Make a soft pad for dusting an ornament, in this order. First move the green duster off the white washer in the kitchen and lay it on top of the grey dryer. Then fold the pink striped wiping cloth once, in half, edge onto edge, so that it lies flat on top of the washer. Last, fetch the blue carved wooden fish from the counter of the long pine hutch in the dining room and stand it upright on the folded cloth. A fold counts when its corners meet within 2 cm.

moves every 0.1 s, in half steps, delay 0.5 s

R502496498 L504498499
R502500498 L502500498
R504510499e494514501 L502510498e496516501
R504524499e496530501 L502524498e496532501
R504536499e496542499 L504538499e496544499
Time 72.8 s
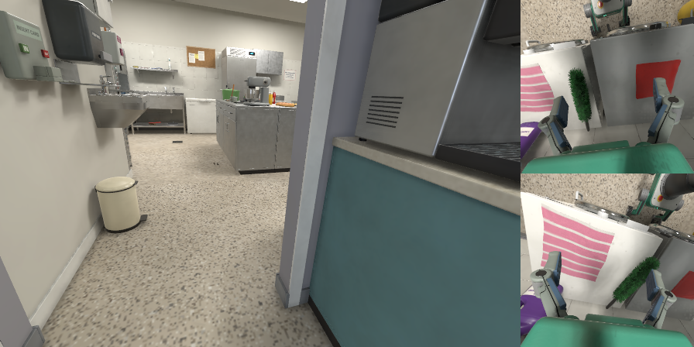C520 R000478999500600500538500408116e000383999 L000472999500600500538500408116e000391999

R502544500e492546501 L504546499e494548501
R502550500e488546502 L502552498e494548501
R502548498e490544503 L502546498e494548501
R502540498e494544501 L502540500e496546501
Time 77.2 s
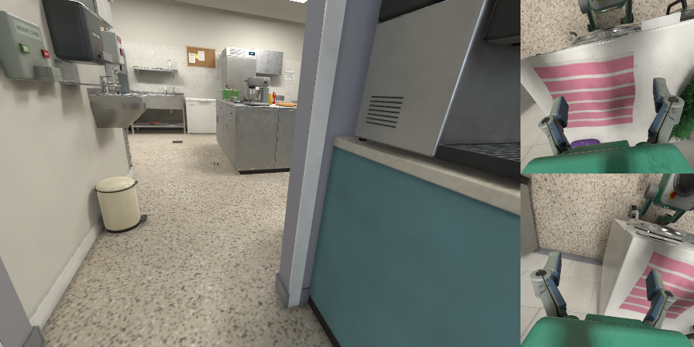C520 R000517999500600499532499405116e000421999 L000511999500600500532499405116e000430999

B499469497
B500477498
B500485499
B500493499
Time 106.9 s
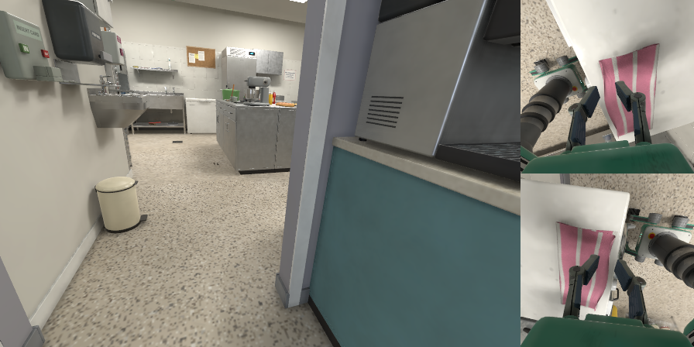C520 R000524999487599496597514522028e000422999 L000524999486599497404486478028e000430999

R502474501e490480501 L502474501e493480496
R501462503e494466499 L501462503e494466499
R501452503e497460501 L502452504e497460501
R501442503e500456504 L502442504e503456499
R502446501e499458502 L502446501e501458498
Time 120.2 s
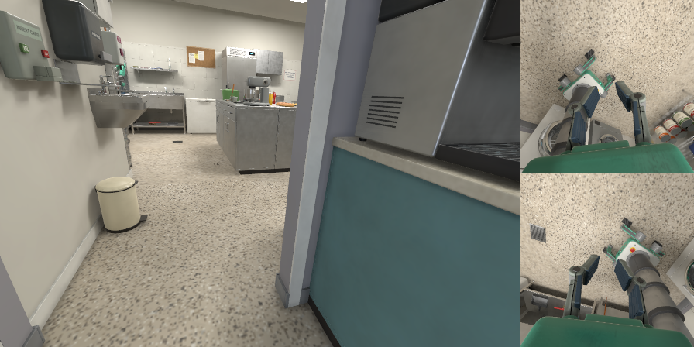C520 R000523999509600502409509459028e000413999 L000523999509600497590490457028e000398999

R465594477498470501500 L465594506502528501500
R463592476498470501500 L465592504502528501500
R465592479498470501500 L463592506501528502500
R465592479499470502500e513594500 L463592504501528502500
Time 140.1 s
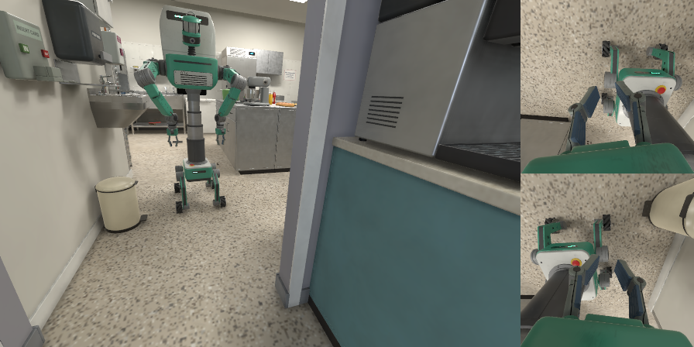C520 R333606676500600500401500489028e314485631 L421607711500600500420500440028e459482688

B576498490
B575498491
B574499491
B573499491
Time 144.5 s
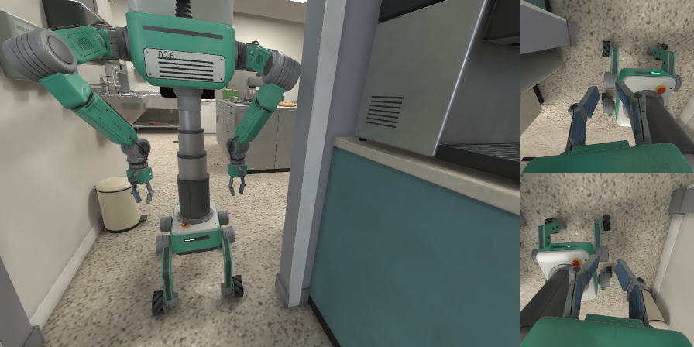C520 R390607441500600500400500497028e367485399 L481606469500600500415500447028e517482443

B560495502
B556495502
B552496502
B548497502
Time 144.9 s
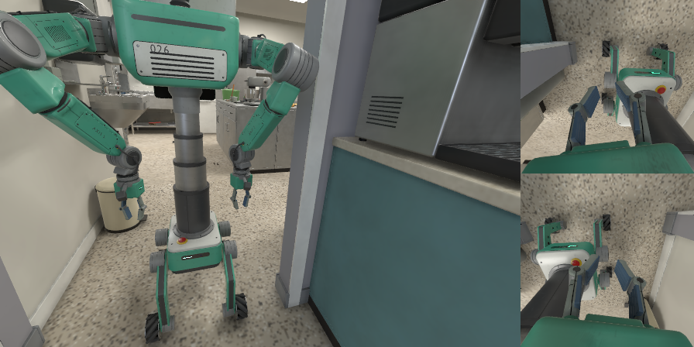C520 R398607407500600500400500496028e376485361 L488606436500600500416500446028e525482407

B542497502
B536497501
B531497501
B526498501
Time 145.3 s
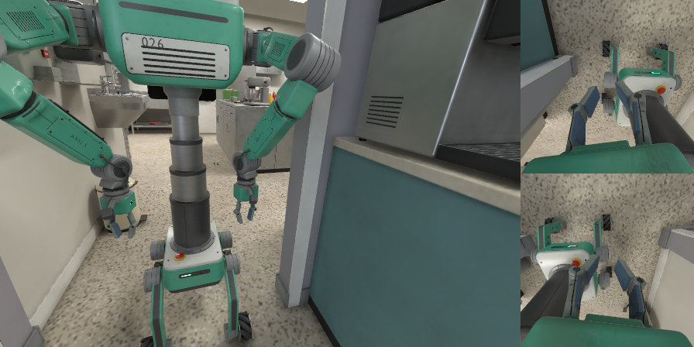C520 R403607386500600500400500496028e380485343 L493607416500600500416500446028e530482389

B520498501
B514499500
B508499500
hold
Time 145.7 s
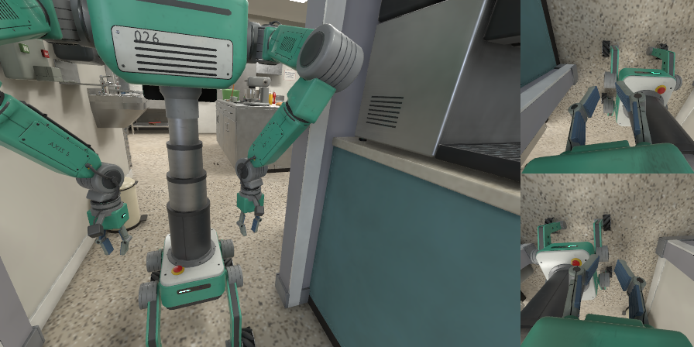C520 R407606370500600500400500495028e385485325 L498606399500600500416500446028e534482372

B504500501
B508500501
B515500502
B520500503
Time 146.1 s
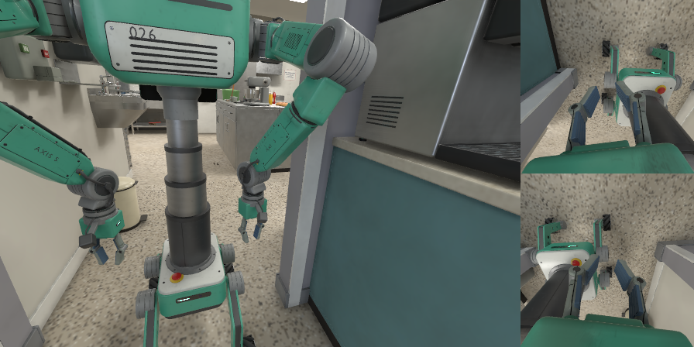C520 R409607362500600500400500495028e388485316 L499606392500600500416500445028e537482363

B525500503
B530500504
B535501504
B540501505
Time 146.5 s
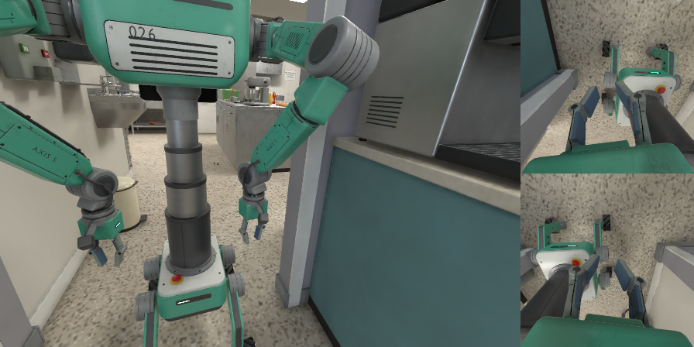C520 R410606360500600500400500495028e388485314 L500606390500600500416500445028e537482361

B544500506
B548500507
B552500507
B556500507
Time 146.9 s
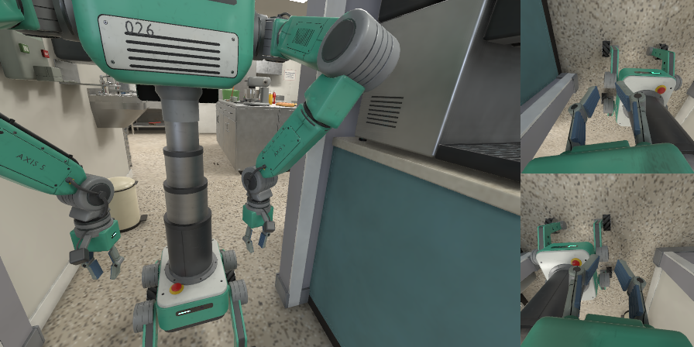C520 R415606347500600500400500493028e394485300 L505606378500600500417500444028e543482349

B560500507
B563501508
B566501509
B569500509
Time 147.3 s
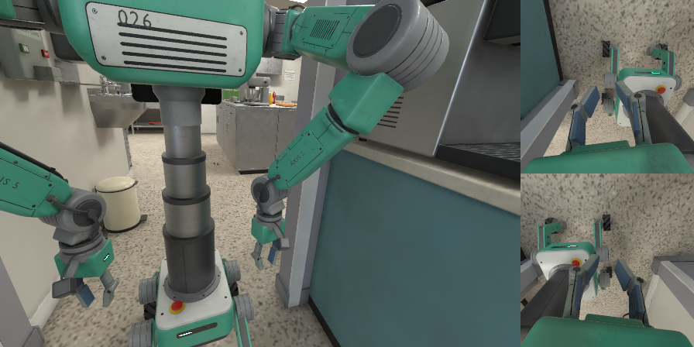C520 R423606328500600500400500492028e403485281 L512606360500600500418500443028e550482333

B571500509
B573500509
B574501510
B576501510
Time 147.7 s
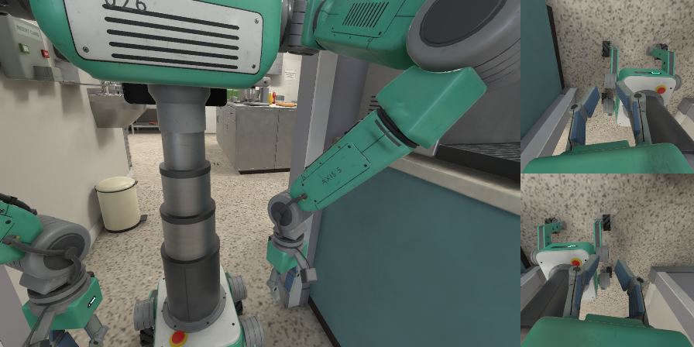C520 R434606302500600500401500489028e415485255 L522606337500600500419500441028e561482311

B577501510
B577501510
B578501510
B578500510
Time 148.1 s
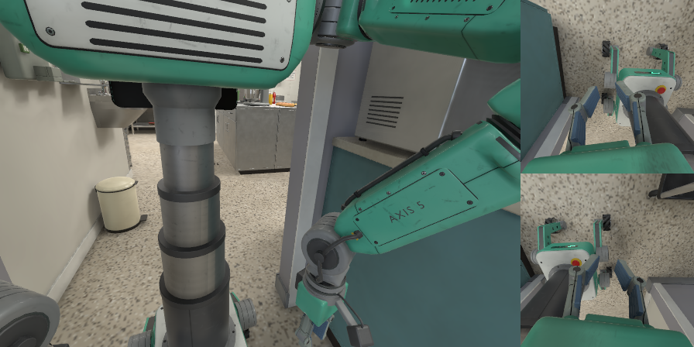C520 R447607273500600500401500487028e430485226 L535606311500600500421500439028e574482285

B577500510
B575500510
B574501509
B573501509
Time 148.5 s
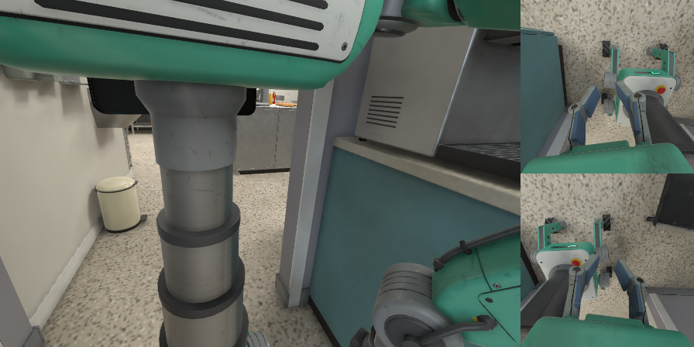C520 R460607247500600500401500484028e442485202 L547606286500600500423500437028e585482265

B571501509
B569500509
B566500509
B563500508
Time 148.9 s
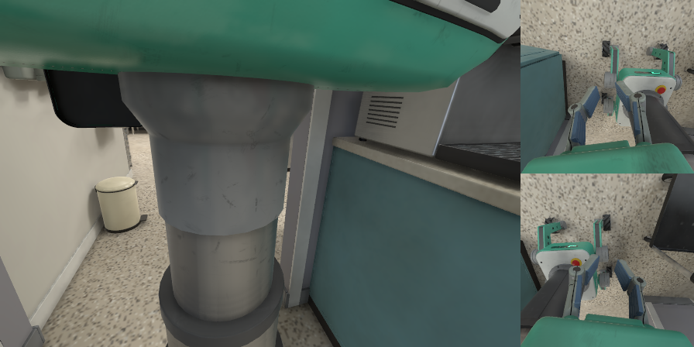C520 R476607217500600500402500481028e459485172 L561606259500600500425500434028e600482239

B560501508
B556501507
B552500507
B548500506
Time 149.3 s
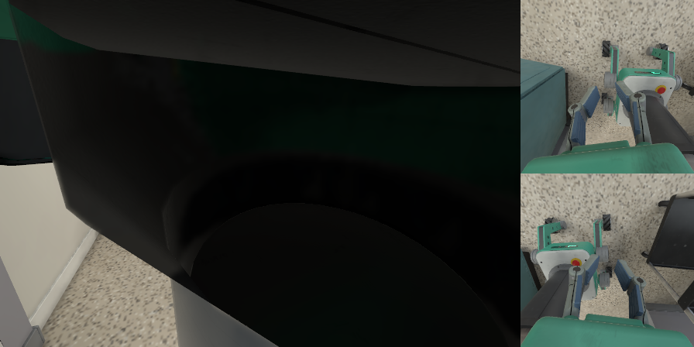C520 R491606190500600500402500479028e476485144 L576606234500600500426500432028e615482215

B545500506
B540500505
B535500505
B530500504
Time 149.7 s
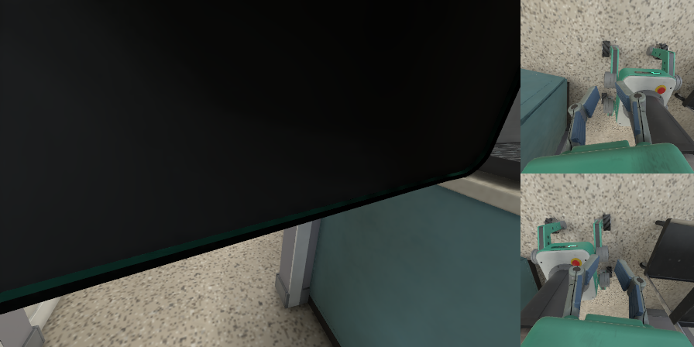C520 R506607165500600500403500476028e494485116 L589607212500600500428500431028e631482191

B526500503
B520500502
B515500502
B510500502
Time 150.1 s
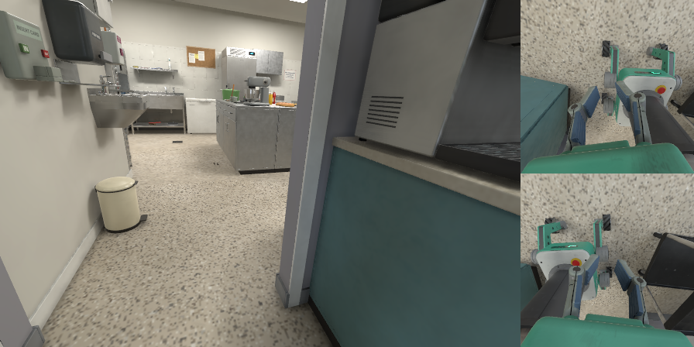C520 R515607152500600500403500475028e502485104 L597607199500600500429500430028e639482180

hold
B503500501
B506500503
B513500507
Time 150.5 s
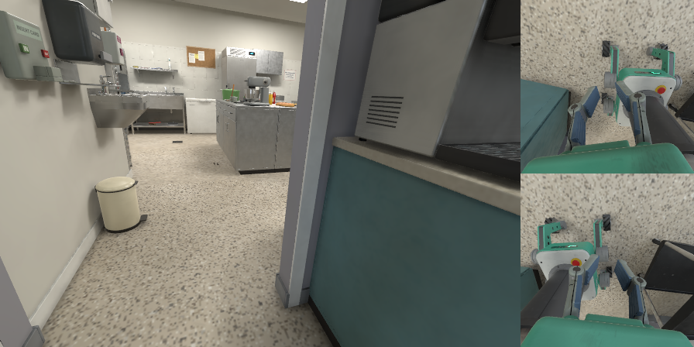C520 R521607142500600500403500474028e510485093 L603607190500600500430500429028e645482170

B519500510
B525500514
B531500517
B537500520
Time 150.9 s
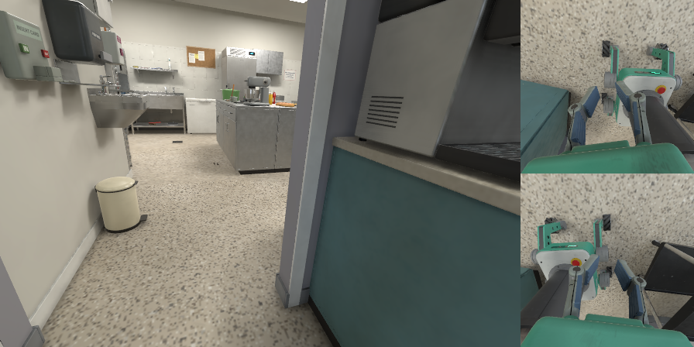C520 R522606141500600500404500473028e512485090 L604606189500600500430500429028e647482169

B542501522
B547501525
B552501528
B556501530
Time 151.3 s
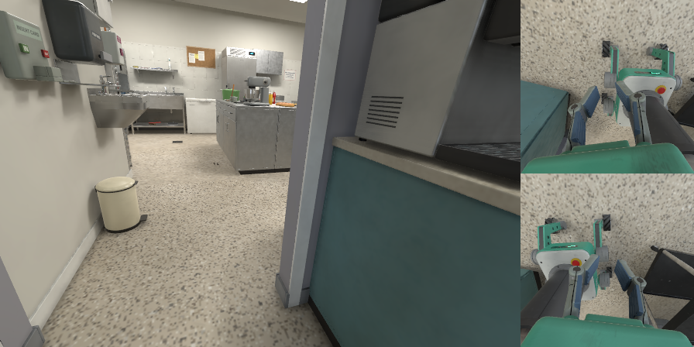C520 R529606133500600500404500470028e518485084 L609606184500600500432500426028e651482166

B560501532
B563501534
B567501537
B569501538
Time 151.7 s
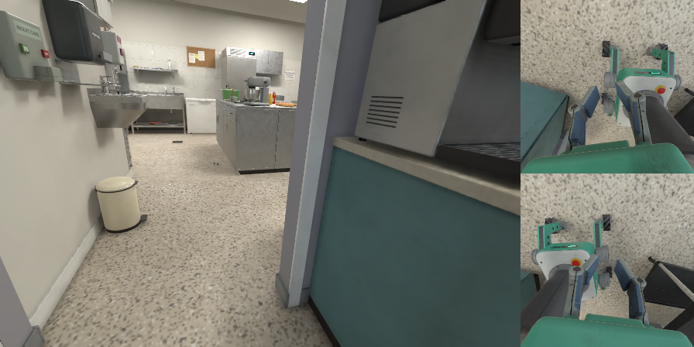C520 R546606115500600500407500463028e541485064 L622606172500600500438500421028e667482157

B572502539
B574502539
B576502541
B576502541
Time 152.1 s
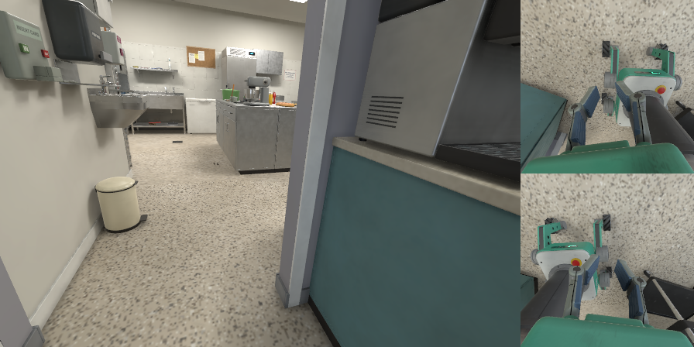C520 R567606097500600500411500455028e562485048 L638606160500600500445500416028e681482150

B577502541
B576502541
B576502541
B575502541
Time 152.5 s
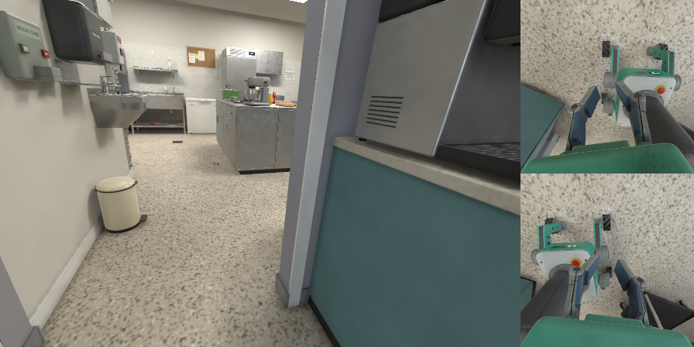C520 R601607073500600500417500444028e607485022 L663606145500600500457500410028e710482140

B573502540
B571502539
B569502537
B565501535
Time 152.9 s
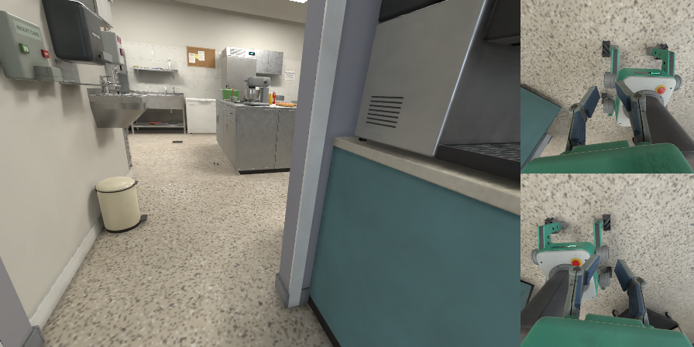C520 R631607057500600500424500435028e637485009 L685606135500600500466500406028e728482136

B563501534
B559501532
B554501529
B549501527
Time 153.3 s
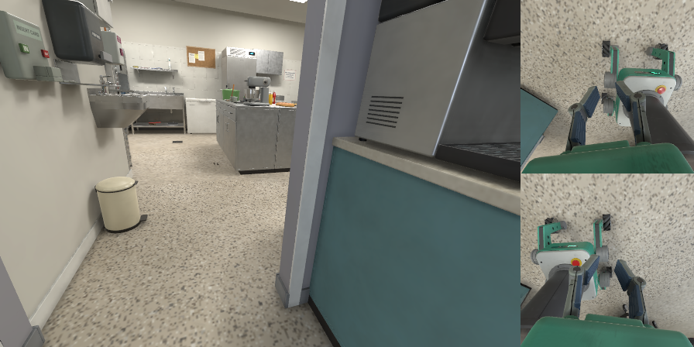C520 R665607043500600500432500427028e677485000 L709606128500600500478500403028e753482133

B545501525
B541500522
B535500518
B529500515
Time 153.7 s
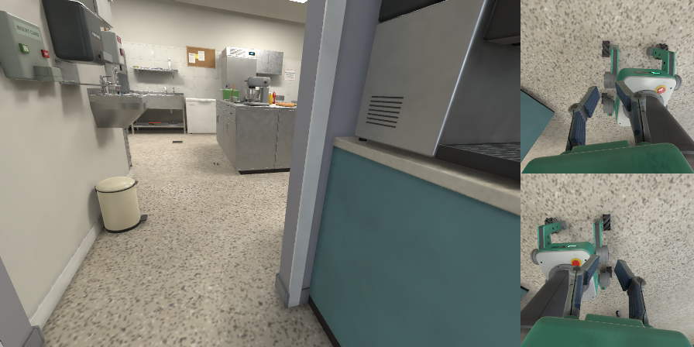C520 R695607035500600500439500421028e712485000 L731606123500600500487500401028e775482133

B523500513
B517500510
B511500506
hold
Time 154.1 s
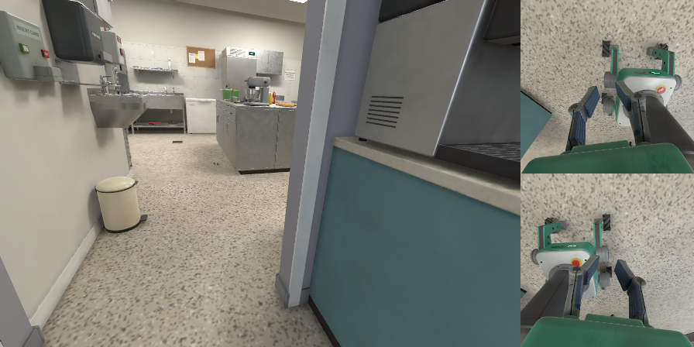C520 R719607031500600500445500416028e743485000 L748607121500600500495500400028e793482134

hold
hold
B502500501
B507501504
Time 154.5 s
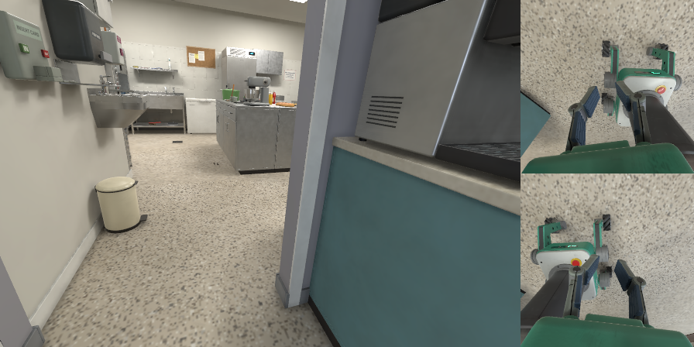C520 R728607029500600500448500415028e754485000 L755607121500600500498500400028e799482135

B515502510
B523504516
B532506521
B540507526
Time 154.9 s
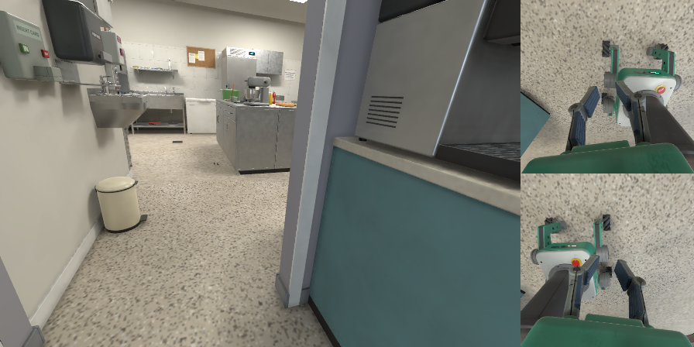C520 R728606029500600500448500415028e754485000 L755606121500600500498500400028e799482135

B548508531
B554509536
B560511540
B564512543
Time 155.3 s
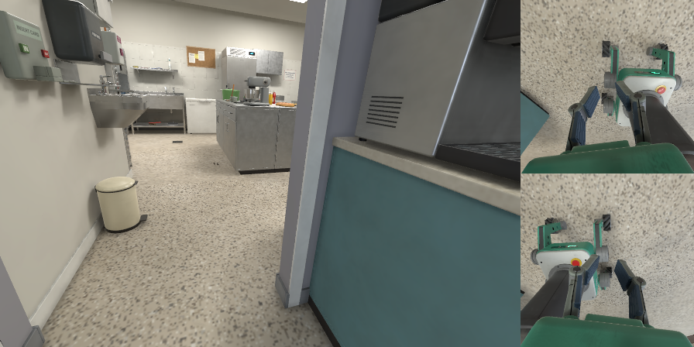C520 R737607030500600500451500413028e763485000 L761606122500600500501500400028e804482137

B568513545
B570513547
B571514548
B571514548
